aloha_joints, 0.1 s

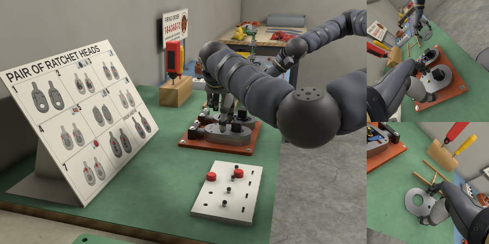R joints 77 76 -95 130 40 -61 69, 459 -286 17, 1 0 -100, 100 0 1, 69, tips 15 6 124, 24 90 125, 6 89 125, -10 40 63, -21 39 57. L joints 72 37 -71 94 98 -68 -37, 519 70 67, 0 0 -100, -4 100 0, 62, tips 15 -8 125, 24 -85 126, 6 -85 126, -10 -40 66, -21 -39 60. Torso joints 682. Base. Camera 366 967 422, 27 -89 -37, -96 -29 0
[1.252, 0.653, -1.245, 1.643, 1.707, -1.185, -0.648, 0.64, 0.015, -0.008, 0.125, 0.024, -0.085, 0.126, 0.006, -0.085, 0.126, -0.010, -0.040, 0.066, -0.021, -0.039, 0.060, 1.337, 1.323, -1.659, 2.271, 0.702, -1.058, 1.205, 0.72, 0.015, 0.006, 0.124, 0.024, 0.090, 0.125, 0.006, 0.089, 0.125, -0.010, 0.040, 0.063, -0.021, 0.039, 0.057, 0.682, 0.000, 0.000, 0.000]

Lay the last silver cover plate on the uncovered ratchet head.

[1.261, 0.692, -1.210, 1.567, 1.751, -1.230, -0.727, 0.44, 0.015, -0.018, 0.125, 0.024, -0.074, 0.126, 0.006, -0.072, 0.126, -0.010, -0.040, 0.066, -0.021, -0.039, 0.060, 1.335, 1.321, -1.660, 2.267, 0.701, -1.056, 1.205, 0.54, 0.015, 0.013, 0.124, 0.024, 0.087, 0.125, 0.006, 0.085, 0.125, -0.010, 0.040, 0.063, -0.021, 0.039, 0.057, 0.682, 0.000, 0.000, 0.000]
